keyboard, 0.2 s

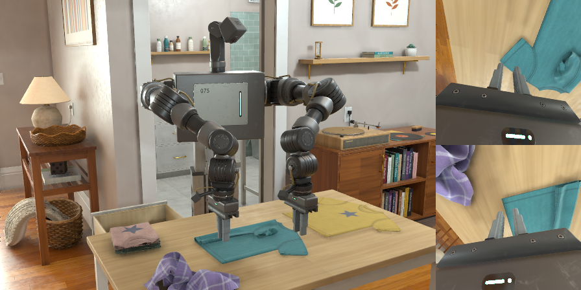R 9 560 1310, 0 100 -1, -46 1 89, 19. L 250 561 1353, 0 100 1, -46 -1 89, 22. Base. Camera 1445, 0 21 98, 100 1 0

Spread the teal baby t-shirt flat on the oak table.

R> f3 L> f2
